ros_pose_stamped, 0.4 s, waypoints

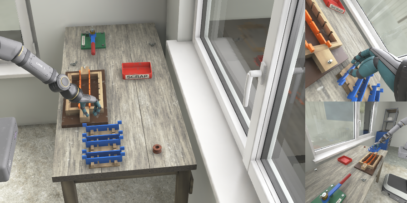R 477 194 89, 4 -3 -100, 96 26 3, 18, tips 12 24 104, 21 54 105, 5 55 105. Base. Camera 536 -1157 1151, 12 79 -60, 99 -14 1
pose: {position: {x: 0.4769, y: 0.1937, z: 0.0895}, orientation: {x: 0.608, y: 0.794, z: -0.002, w: 0.024}}
gripper: {position: 0.0177}
thumb: {thumb_x: 0.0124, thumb_y: 0.0239, thumb_z: 0.1041}
index: {index_x: 0.0205, index_y: 0.0540, index_z: 0.1055}
middle: {middle_x: 0.0053, middle_y: 0.0546, middle_z: 0.1052}
base: {forward: 0.0000, left: 0.0000, turn_left: 0.000}

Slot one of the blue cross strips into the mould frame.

pose: {position: {x: 0.4947, y: 0.1134, z: 0.0927}, orientation: {x: 0.391, y: 0.920, z: -0.034, w: -0.001}}
gripper: {position: 0.0179}
thumb: {thumb_x: 0.0125, thumb_y: 0.0242, thumb_z: 0.1041}
index: {index_x: 0.0205, index_y: 0.0541, index_z: 0.1055}
middle: {middle_x: 0.0053, middle_y: 0.0543, middle_z: 0.1051}
base: {forward: 0.0001, left: 0.0000, turn_left: 0.000}
